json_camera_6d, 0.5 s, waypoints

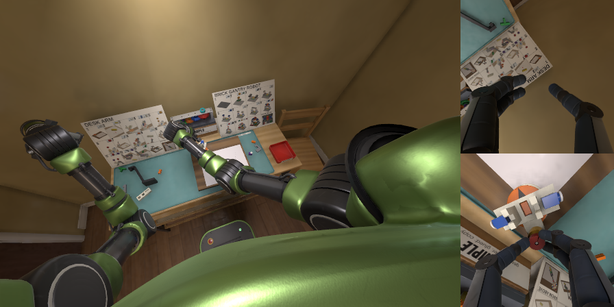R -227 -46 919, 0 49 87, -40 80 -45, 14, tips 0 -19 144, 12 11 145, -12 14 146. L -617 -74 580, -41 -8 91, -83 -38 -41, 36, tips 0 27 145, 12 -26 146, -12 -26 146. Base. Camera 890, 0 -50 -87
{"right": {"position": [-0.227, -0.046, 0.919], "rotation": [0.915, 0.353, -0.195, -0.403, 0.796, -0.451], "gripper": 0.014, "thumb": [0.000, -0.019, 0.144], "index": [0.012, 0.011, 0.145], "middle": [-0.012, 0.014, 0.146]}, "left": {"position": [-0.617, -0.074, 0.580], "rotation": [-0.382, 0.920, -0.085, -0.830, -0.383, -0.406], "gripper": 0.036, "thumb": [0.000, 0.027, 0.145], "index": [0.012, -0.026, 0.146], "middle": [-0.012, -0.026, 0.146]}, "base": [0.000, 0.000, 0.000]}

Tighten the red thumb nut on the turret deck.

{"right": {"position": [-0.228, -0.045, 0.918], "rotation": [0.876, 0.420, -0.235, -0.481, 0.763, -0.432], "gripper": 0.000, "thumb": [0.000, 0.000, 0.135], "index": [0.012, 0.002, 0.141], "middle": [-0.012, -0.005, 0.138]}, "left": {"position": [-0.616, -0.074, 0.580], "rotation": [-0.382, 0.920, -0.085, -0.830, -0.382, -0.406], "gripper": 0.036, "thumb": [0.000, 0.026, 0.145], "index": [0.012, -0.026, 0.146], "middle": [-0.012, -0.026, 0.146]}, "base": [0.000, 0.000, 0.000]}
